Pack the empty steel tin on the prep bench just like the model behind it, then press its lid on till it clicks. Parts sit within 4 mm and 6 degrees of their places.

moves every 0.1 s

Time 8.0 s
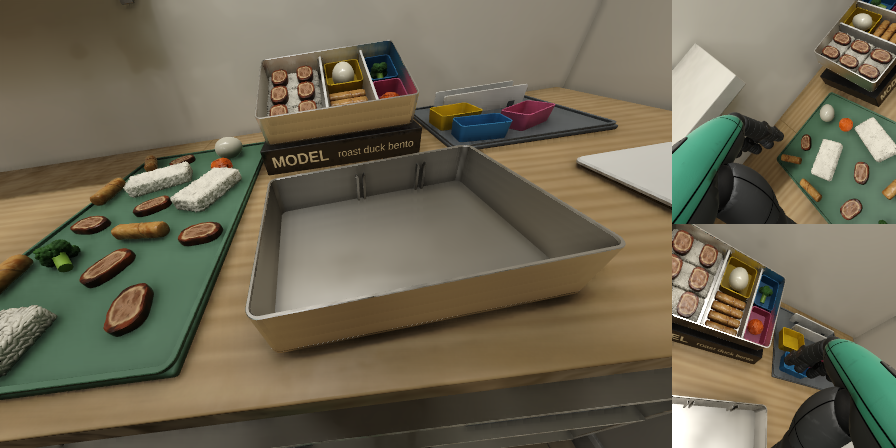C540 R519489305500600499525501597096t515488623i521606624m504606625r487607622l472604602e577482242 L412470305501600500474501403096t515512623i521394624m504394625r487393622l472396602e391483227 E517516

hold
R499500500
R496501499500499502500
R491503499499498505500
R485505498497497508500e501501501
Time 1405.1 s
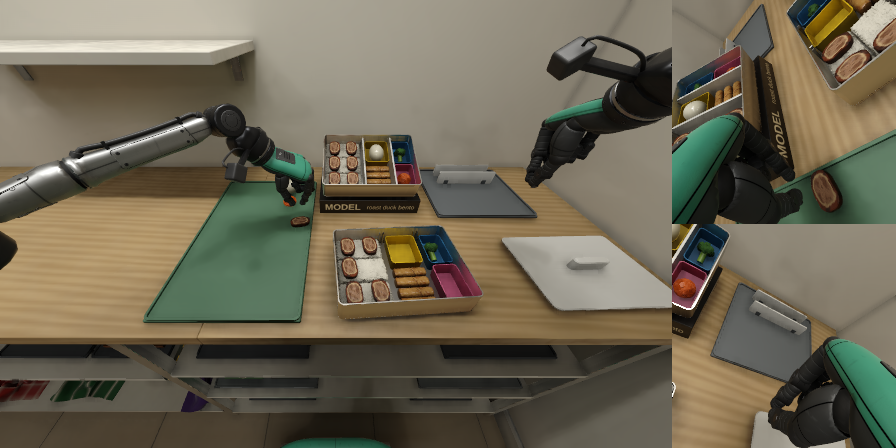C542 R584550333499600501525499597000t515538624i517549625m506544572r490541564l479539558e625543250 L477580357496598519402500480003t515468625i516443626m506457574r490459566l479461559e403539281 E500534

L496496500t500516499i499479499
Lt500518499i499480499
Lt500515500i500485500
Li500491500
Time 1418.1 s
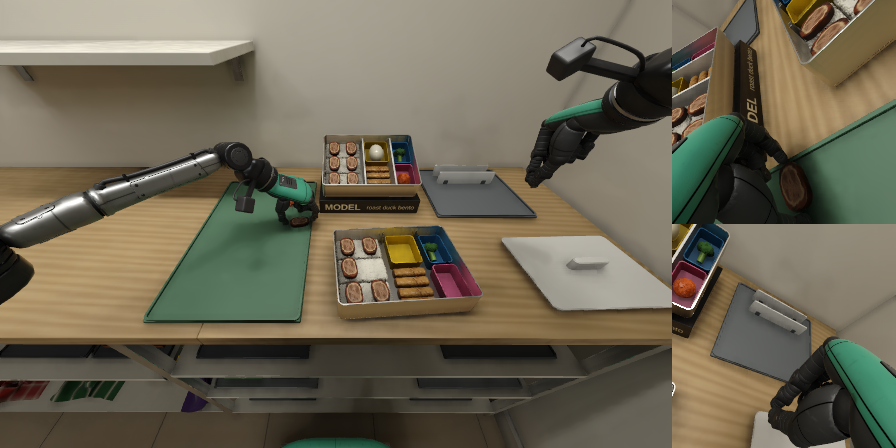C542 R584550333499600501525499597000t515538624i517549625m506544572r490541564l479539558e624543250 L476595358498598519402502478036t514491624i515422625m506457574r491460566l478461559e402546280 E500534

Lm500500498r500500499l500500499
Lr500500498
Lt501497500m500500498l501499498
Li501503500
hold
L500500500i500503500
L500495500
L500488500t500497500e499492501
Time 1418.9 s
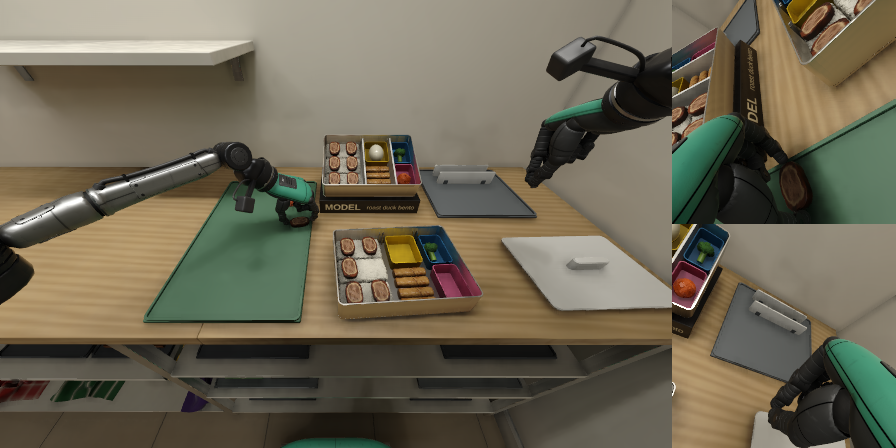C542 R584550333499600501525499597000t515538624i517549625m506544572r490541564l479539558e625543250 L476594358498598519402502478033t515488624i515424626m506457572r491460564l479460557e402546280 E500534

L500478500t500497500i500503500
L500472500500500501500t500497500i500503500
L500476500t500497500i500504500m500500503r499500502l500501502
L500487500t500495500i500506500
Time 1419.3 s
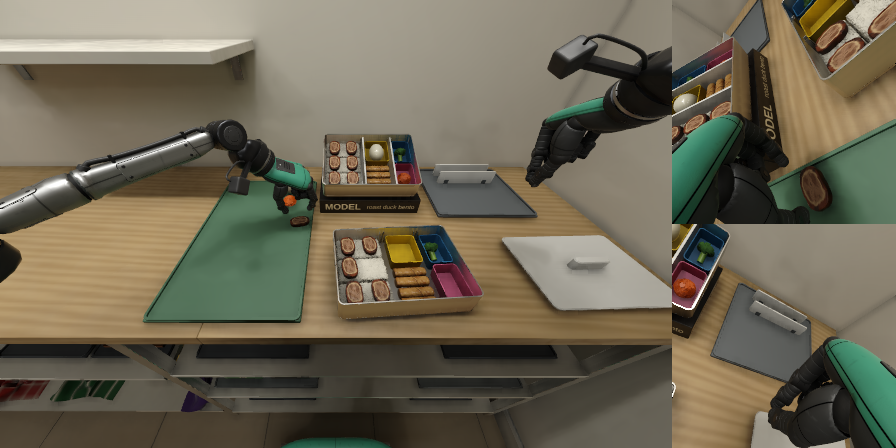C542 R584550333499600501525499597000t515538624i517549625m506544572r490541564l479539558e624543250 L476585357497598519402501478028t515485624i515427626m506457572r490460564l479460558e402541281 E500534

Lt500495500i500506500r500500502
L500500500t500495500i500506500r500500501l500500501
L500500500t500495500i500506500
Lt500495500i500506500
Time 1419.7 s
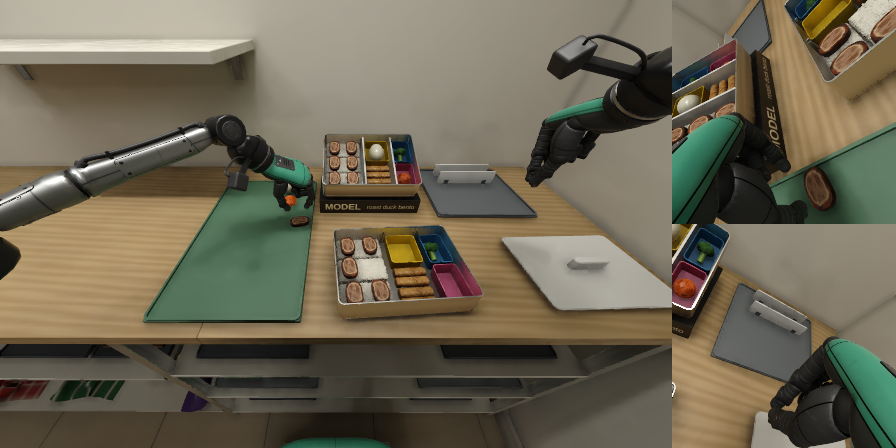C542 R584550333499600501525499597000t515538624i517549625m506544572r490541564l479539558e625543250 L476584357497598519402501478019t515479625i515434626m506457574r490460566l479461560e402541281 E500534

Lt500495500i501506500
Lt500495500i501507500
Lt500495500i501506500
Lt499495500i500506500
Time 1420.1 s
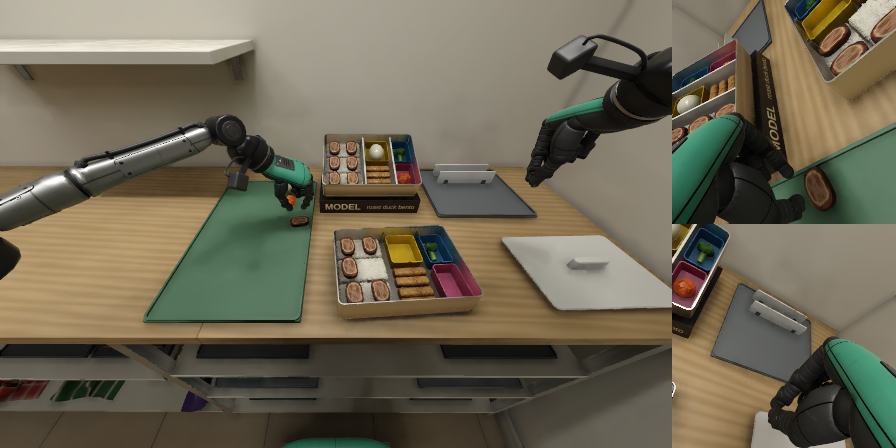C542 R584550333499600501525499597000t515538624i517549625m506544572r490541564l479539558e625543250 L476584357497598519402501478009t515473625i516442626m506457575r490460566l479461560e402541281 E500534

L500497500t500494500i501506500
L500494500t500495500i501506500
L500489500t500494500
L500487499t500495500i500501500
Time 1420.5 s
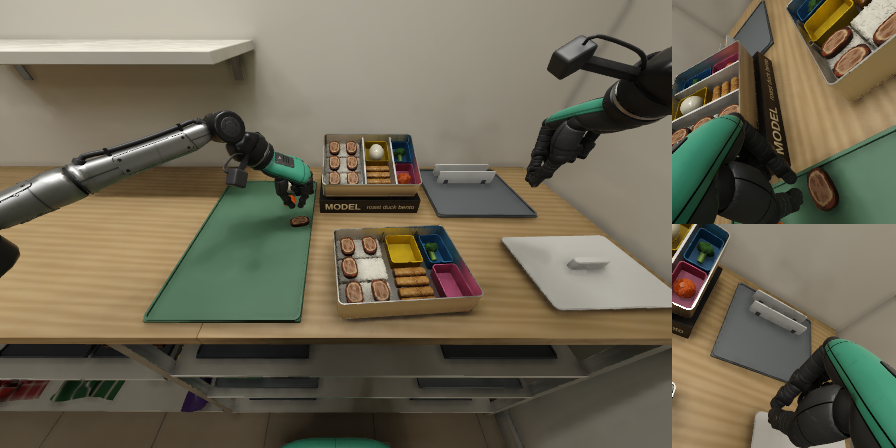C542 R584550333499600501525499597000t515538624i517549625m506544572r490541564l479539558e625543250 L476582358497598519402501478000t515467625i517449625m506457575r490460566l479461560e402540281 E500534

L499489499t500502500i498489500
L498494499500501500500t500509500i498483500
L498498500t500515500i498479500
Lt500518500i499480500
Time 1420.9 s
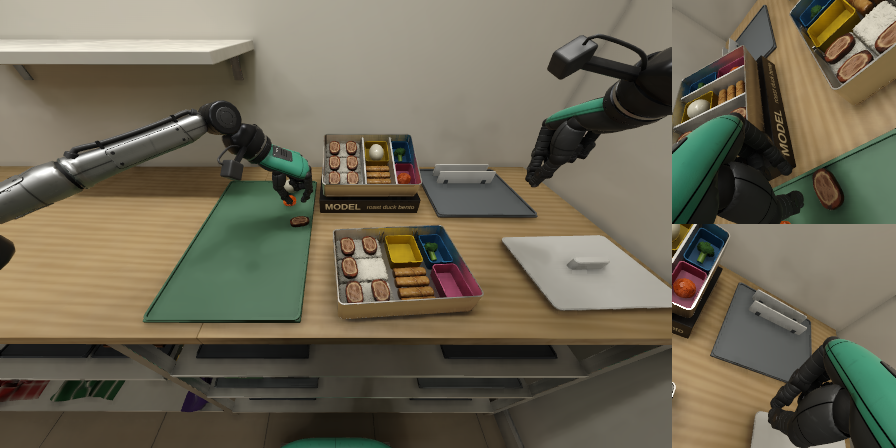C542 R584550333499600501525499597000t515538624i517549625m506544572r490541564l479539558e625543250 L476579357497598519402501479012t515473625i515434626m506457575r490460566l479461560e402539281 E500534

Lt500518500i500482500
Lt500514500i500487500
hold
hold
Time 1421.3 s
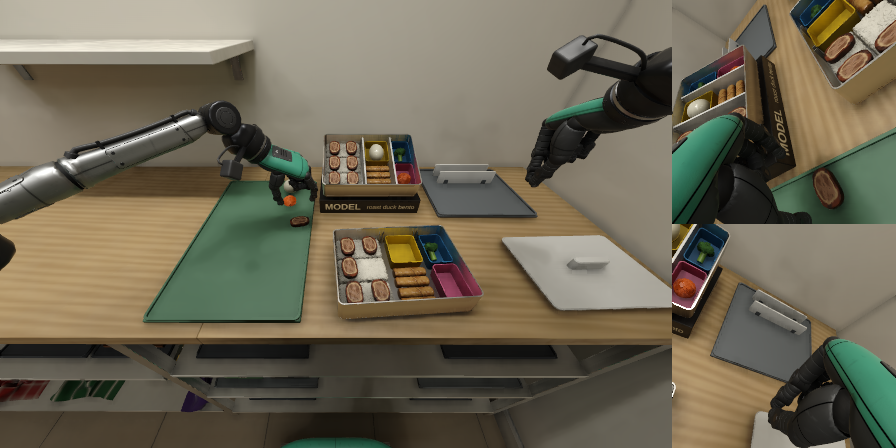C542 R584550333499600501525499597000t515538624i517549625m506544572r490541564l479539558e624543250 L476579357497598519402501479040t515491625i515415626m506457575r490460566l479461560e402539281 E500534

hold
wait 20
L500500500
L501506500
L503513500500500499500
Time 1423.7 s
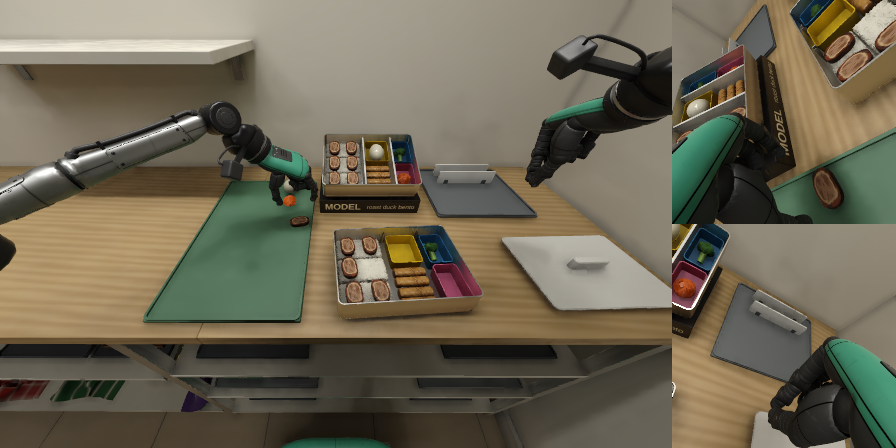C542 R584550333499600501525499597000t515538624i517549625m506544572r490541564l479539558e625543250 L476580357497598519402501479042t515492625i515415626m506457575r490460566l479461560e402540281 E500534

L502520499
L501523499
L500524500
L500523500
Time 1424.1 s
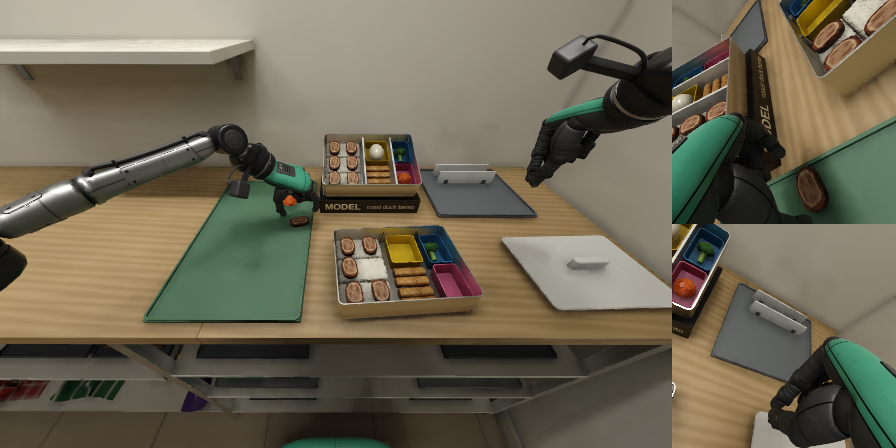C542 R584550333499600501525499597000t515538624i517549625m506544572r490541564l479539558e625543250 L477589357498598519402502479042t515492625i515415626m506457575r490460566l479461560e402544281 E500534

L500518500
L500513499e499502499
L500506499
L499502500
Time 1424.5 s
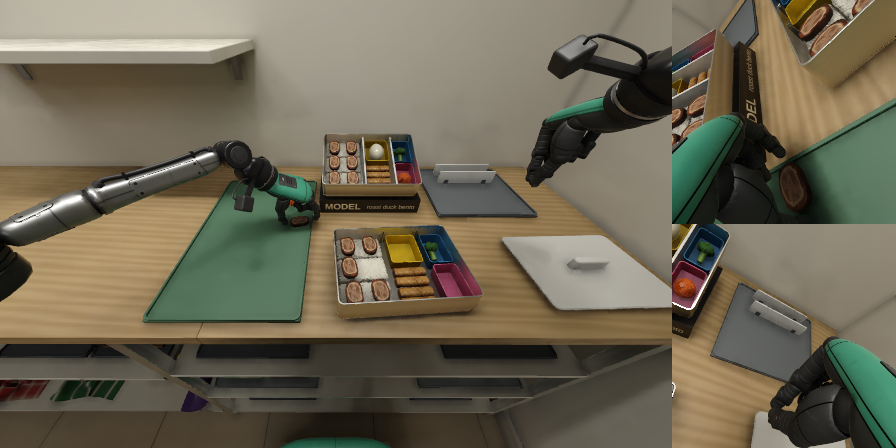C543 R584550333499600501525499597000t515538624i517549625m506544572r490541564l479539558e625543250 L477594357498598519402502479042t515492625i515414626m506457575r490460566l479461560e402545280 E500534

hold
hold
Lt500500499
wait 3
Lt500496500i500500499
L500499500t500494500i500503499
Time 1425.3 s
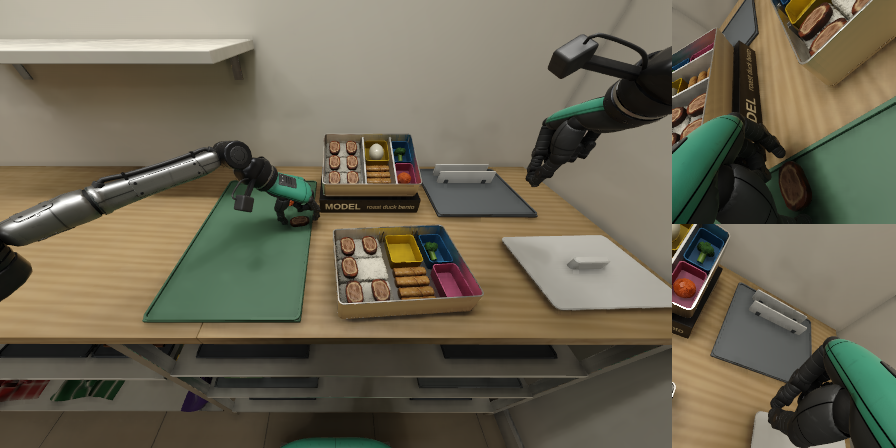C543 R584550333499600501525499597000t515538624i517549625m506544572r490541564l479539558e624543250 L476594357498598519402502479040t515491624i515415625m506457575r490460566l479461560e402545280 E500534

hold
Lt500495500i500505500
Lt500496500i500506500
hold
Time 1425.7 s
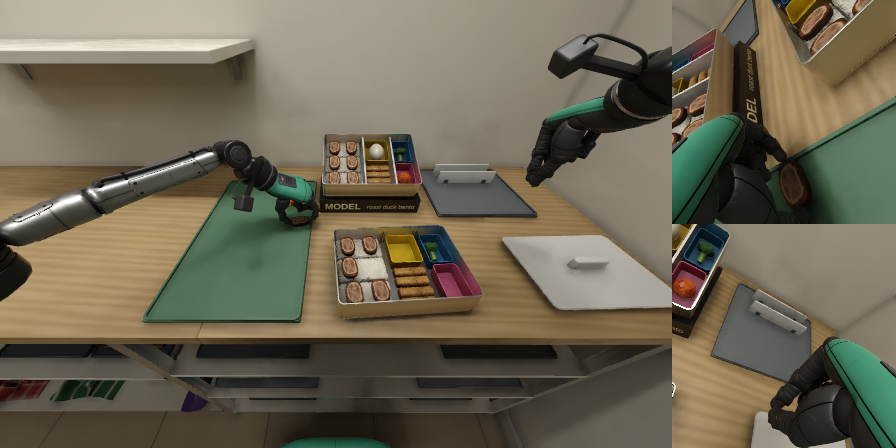C543 R584550333499600501525499597000t515538624i517549625m506544572r490541564l479539558e624543250 L476594357498598519402502479031t515485624i515421625m506457575r490460566l479461560e402545280 E500534

Lt500497500i500505500
Lt500502500i500505500
hold
Lt500498500i500501500m500500499
Lm500500498r500500499l500500499
Li500501500r500500498l500500498
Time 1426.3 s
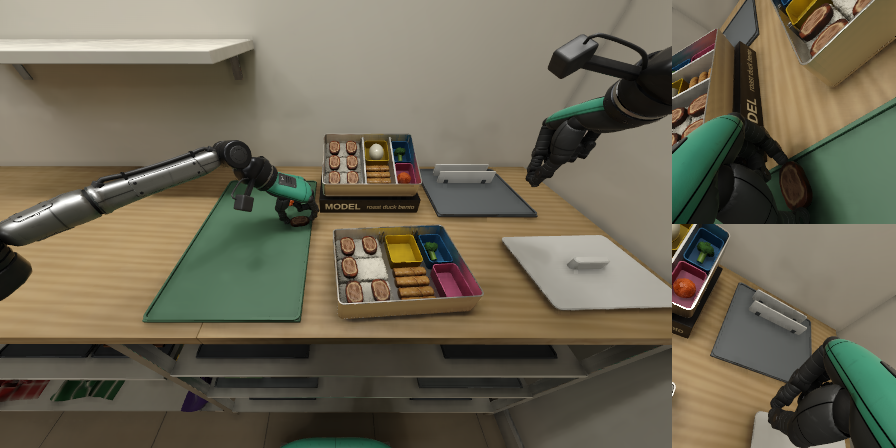C543 R584550333499600501525499597000t515538624i517549625m506544572r490541564l479539558e625543250 L476594357498598519402502479030t515485624i515424625m506457573r490460566l479461559e402545280 E500534

Lm500500498
hold
Lr500500499
Lm500500499
hold
L500495500
L500488500500500501500
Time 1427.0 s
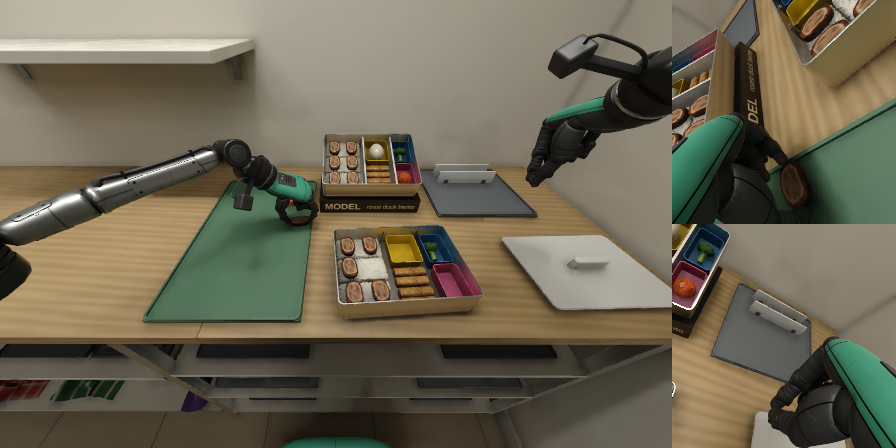C543 R584550333499600501525499597000t515538624i517549625m506544572r490541564l479539558e625543250 L476593357498598519402502479029t515484624i515424625m506457571r490460564l478461558e402545280 E500534

L501479500i501502500
L501474500500500501500t500498500
L500472500t500498500i500501500
L500477500500499501500t500496500i500504500m500500503r500500502l501500502
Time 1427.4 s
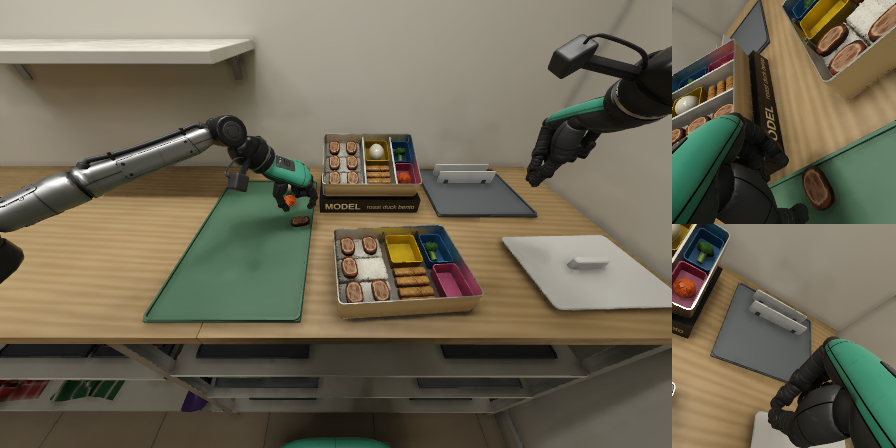C543 R584550333499600501525499597000t515538624i517549625m506544572r490541564l479539558e624543250 L476583357497598519402501479026t515482624i515426625m506457571r490460564l478461558e402541281 E500534

L500487500t500496500
Lt500496500i500504500r500500502
Lt500496500i500504500
Li500504500
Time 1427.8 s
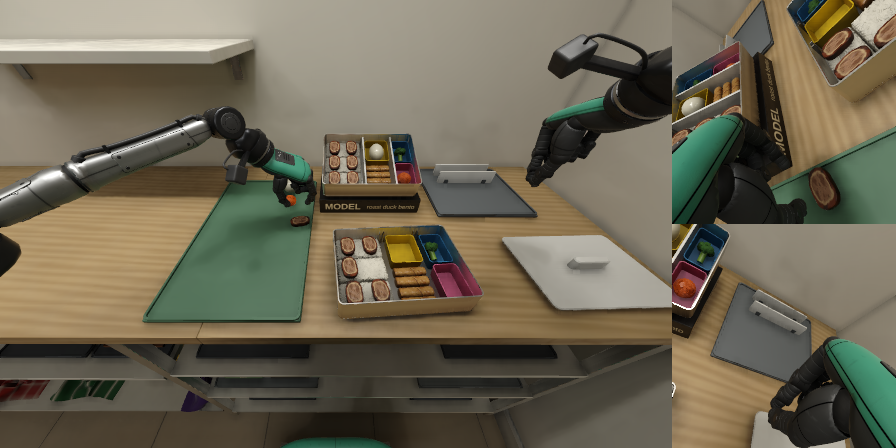C543 R584550333499600501525499597000t515538624i517549625m506544572r490541564l479539558e624543250 L477581357496598519402500478019t515478624i515431625m506457574r490460566l479461560e403540281 E500534

Lt500497500i500504500
Lt500497500i500504500
Lt500496500i500504500
Lt500499500i500502500
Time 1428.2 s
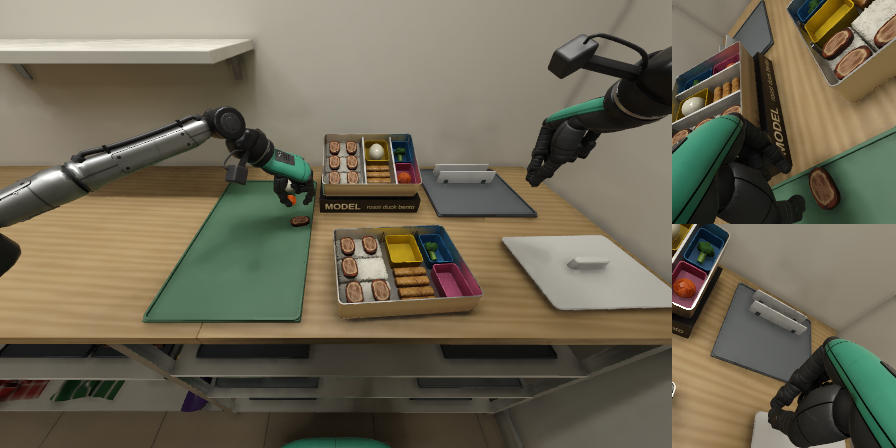C543 R584550333499600501525499597000t515538624i517549625m506544572r490541564l479539558e624543250 L477581357496598519402500478013t515474624i516436625m506457574r490460566l479461560e403540281 E500534

L499497499t499507500i499490500
L499492499500499500500t499513500i499484500
L499491499t500516500i500481500
hold
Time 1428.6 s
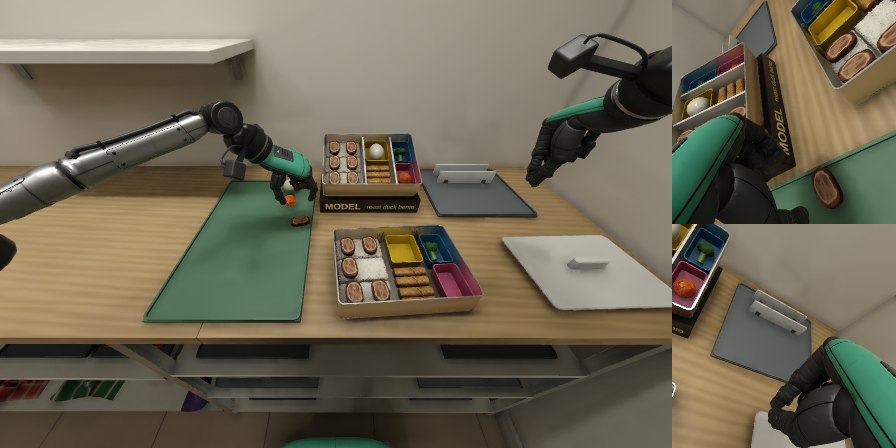C543 R584550333499600501525499597000t515538624i517549625m506544572r490541564l479539558e624543250 L476579357496598519403500477035t515487624i515419626m506457574r490460566l479461560e402539281 E500534

hold
Lt500503500i500498500
hold
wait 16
L499506499500500498500
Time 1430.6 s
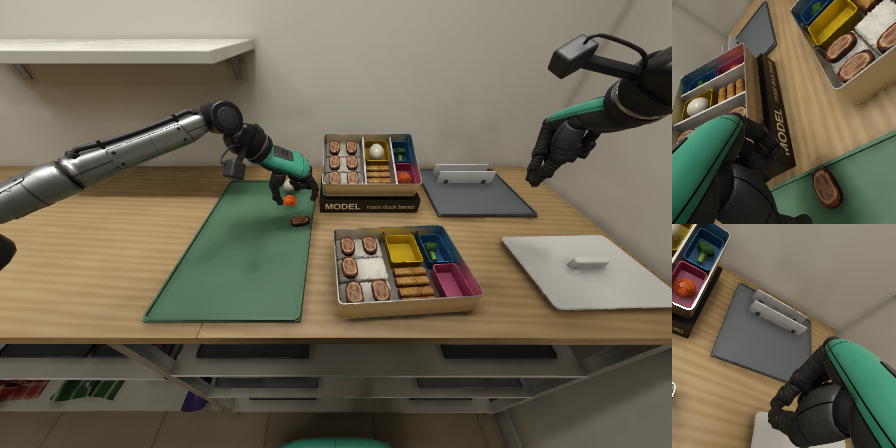C543 R584550333499600501525499597000t515538624i517549625m506544572r490541564l479539558e624543250 L476579357496598519403500477041t515492624i515415625m506457574r490460566l479461560e402539281 E500534

L499513499500500497500
L500520499
L500523499
L500525500
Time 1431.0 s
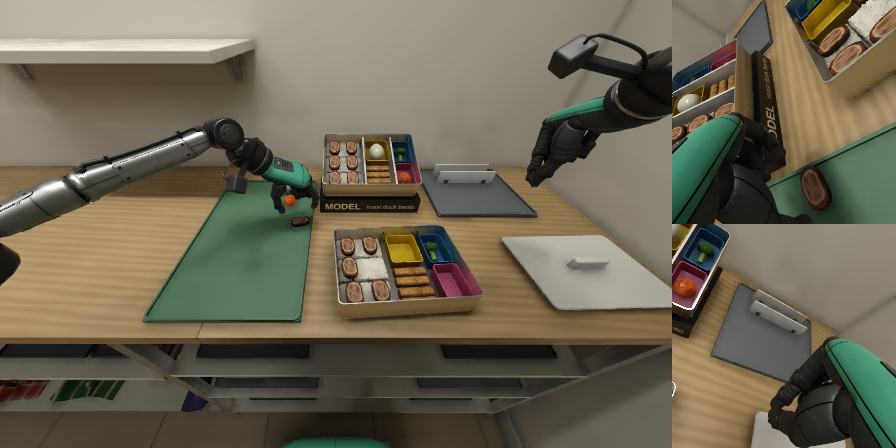C543 R584550333499600501525499597000t515538624i517549625m506544572r490541564l479539558e625543250 L476586357498598519403503477041t515492624i515415625m506457574r490460566l479461560e401543280 E500534

L500523500
L500518500
L500513500
hold
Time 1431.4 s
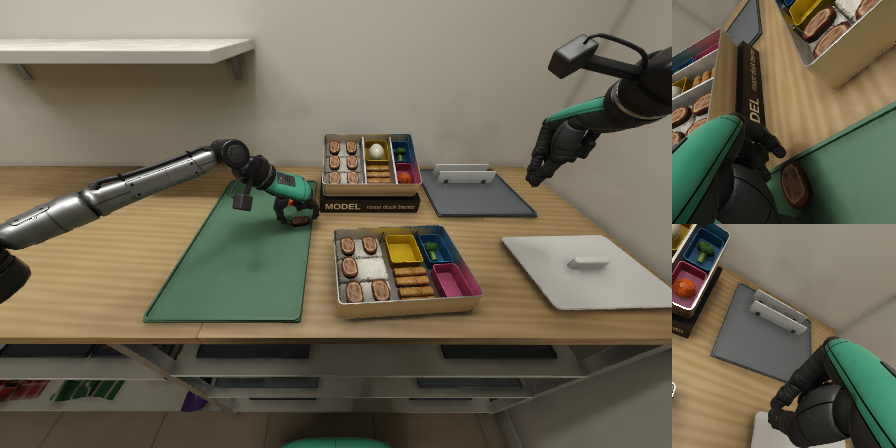C543 R584550333499600501525499597000t515538624i517549625m506544572r490541564l479539558e625543250 L476594357498598519403503477041t515492624i515415625m506457574r490460566l479461560e402546280 E500534

L500502500
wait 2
Lt500499500
hold
Lt500497500i500502500
Lt500494500i500505500
Rt500502499
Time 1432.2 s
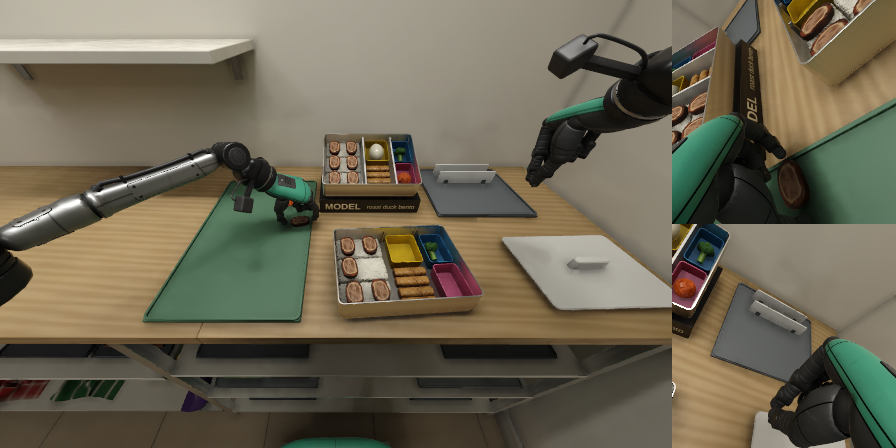C542 R584550333499600501525499597000t515538624i517549625m506544572r490541564l479539558e625543250 L476594357498598519403502477039t515491624i515417626m506457574r490460566l479461560e402547280 E500534

Li499505500
Rt500503499 Lt501496500i500505500
Ri500502500m500500499 Lt501496500i500500499
Rl500500499 Lt500496500i500499500
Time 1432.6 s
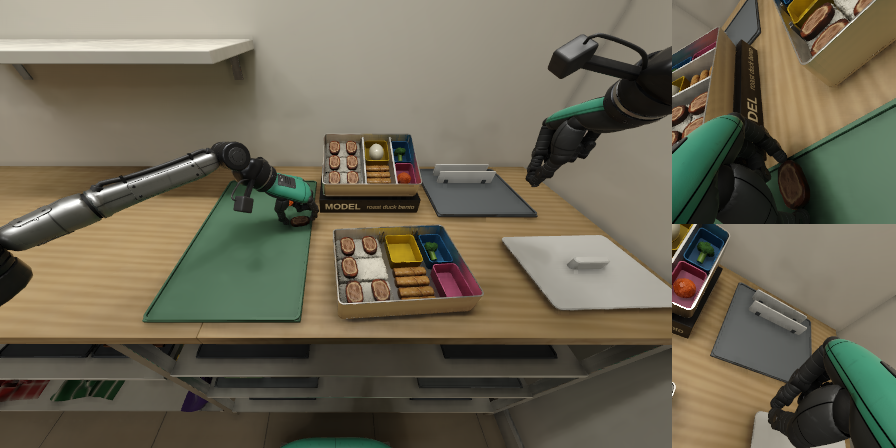C543 R584550333499600501525499597000t515538624i518549625m506544572r490541564l479539558e624543250 L476594357498598519403503477033t515487624i515421625m506457574r490460566l479461560e402547280 E500534

Lt500496500
Lt500495500
hold
Lt500495500
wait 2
Lt501498500i501503500
Lm500500499r500500499l500500499
Li500503500m500500498r500500498l500500498
hold
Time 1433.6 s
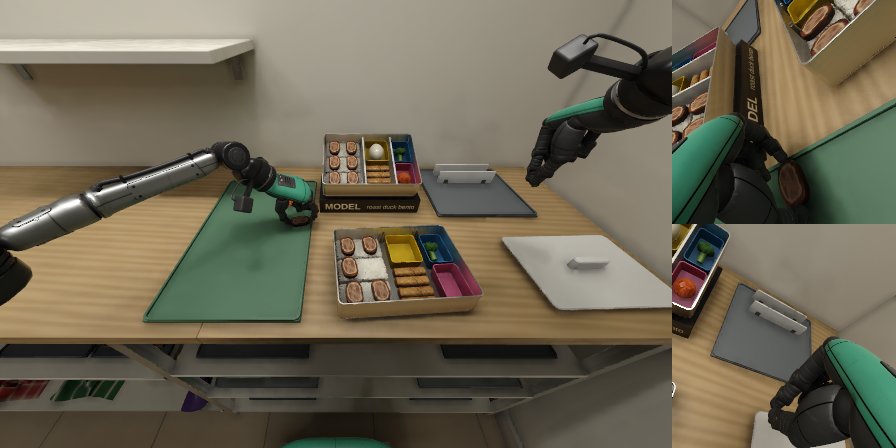C542 R584550333499600501525499597000t515538624i518549625m506544571r490541564l478539557e624543250 L476594357498598519403503477030t515484625i515421626m506456572r490460564l479461558e402547280 E500534

Lm500500498
Li500502500
L500500500t500497500
L500495500
L500489500r500499499e499492501
L500479500500499501500
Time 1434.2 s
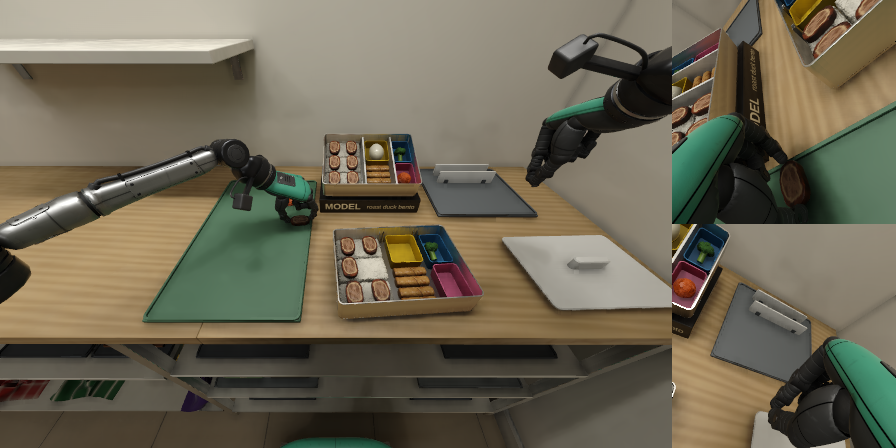C543 R584550333499600501525499597000t515538624i518549625m506544571r490541564l478539557e625543250 L476592357498598519403503477028t514482625i515423626m506456571r490460564l479461558e402545280 E500534

Rt500504499 L501473500t500497500i500502500
L500472500500500502500
L500477500t500497500i500502500
L500488500t500496500i500505500m500500503r500501503l500500502
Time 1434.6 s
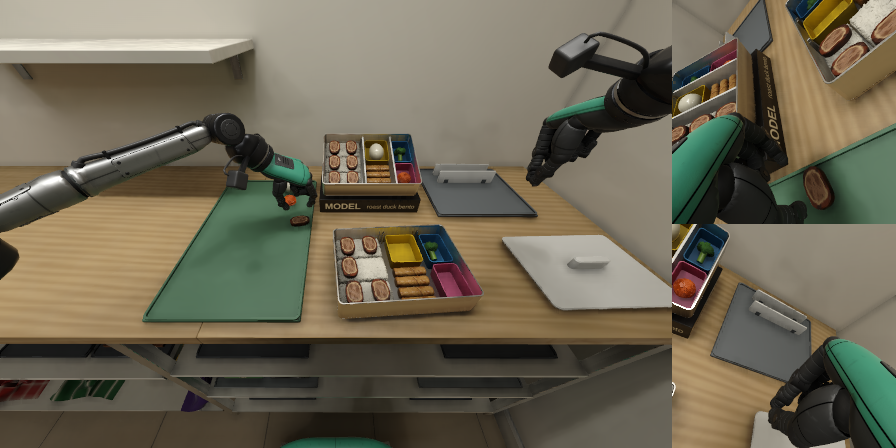C543 R584550333499600501525499597000t515538624i518549625m506544571r490541564l478539557e624543250 L476582357496598519403501477024t515479625i515425626m506456571r490459563l479461558e402541281 E500534

L500496500t500495500i500506500
Lt500495500i500506500
Lt500495500i500506500
Lt500495500i500506500
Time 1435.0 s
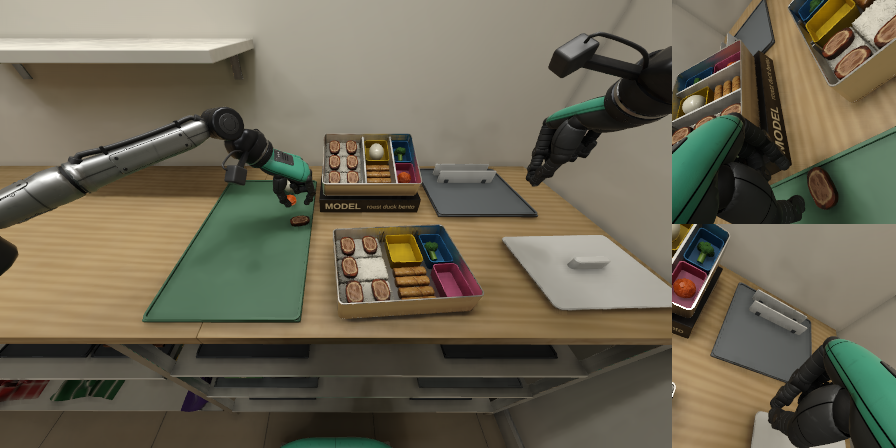C543 R584550333499600501525499597000t515538624i518549625m506544571r490541564l478539557e625543250 L476581357496598519403501477015t515474625i515431626m507457574r490460566l479461560e402540281 E500534

Lt500495500i500506500
Rt500503499 Lt500495500i500506500
Lt500495500i500506500
L500498500t500495500i501506500
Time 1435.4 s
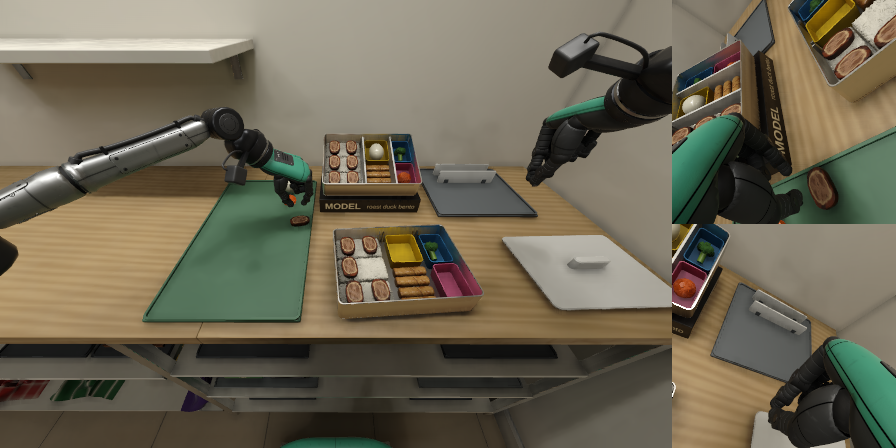C543 R584550333499600501525499597000t514538624i518549625m506544571r490541564l478539557e624543250 L476581357496598519403501477005t515468625i515439626m507456574r490460566l479461560e402540281 E500534

L500494500t500495500i501506500
L500489500t500495500i501506500
L500487499t500495500i501506500
L500491500500501500500t500505499i499494499
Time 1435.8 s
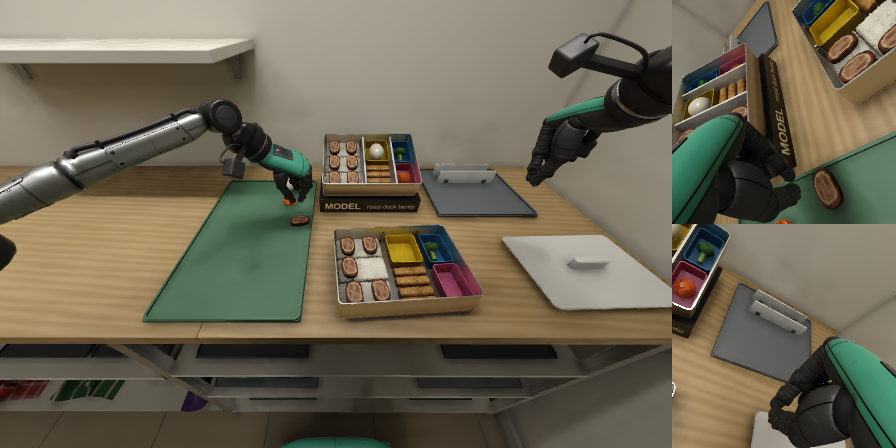C543 R584550333499600501525499597000t514538624i518549625m506544571r490541564l478539557e624543250 L476578357496598519403501477000t515462625i516446626m506456574r490460566l479461560e402539281 E500534

L499501500500502500500t500513500i498486500
L499506501500502500500t500518500i499480500
L499505501t500519500i499480500
Lt500519500i500482500
